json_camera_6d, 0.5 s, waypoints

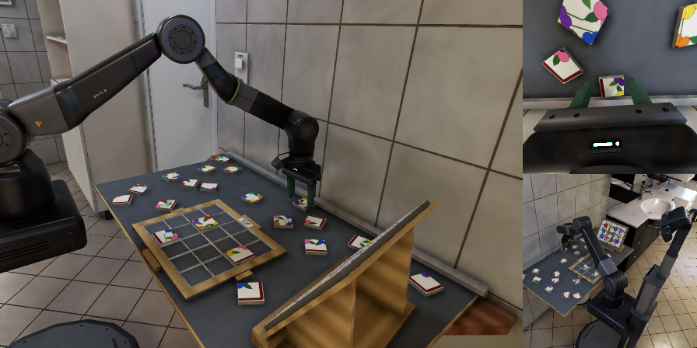R 119 72 982, 5 88 47, -66 -32 67, 66. Base. Camera 500, 4 -92 -40
{"arm": {"position": [0.119, 0.072, 0.982], "rotation": [-0.746, 0.348, -0.568, -0.664, -0.324, 0.674], "gripper": 0.066}, "base": [0.000, 0.000, 0.000]}

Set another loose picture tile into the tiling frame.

{"arm": {"position": [0.126, 0.085, 1.001], "rotation": [-0.745, 0.361, -0.561, -0.665, -0.324, 0.674], "gripper": 0.066}, "base": [0.000, 0.000, 0.000]}
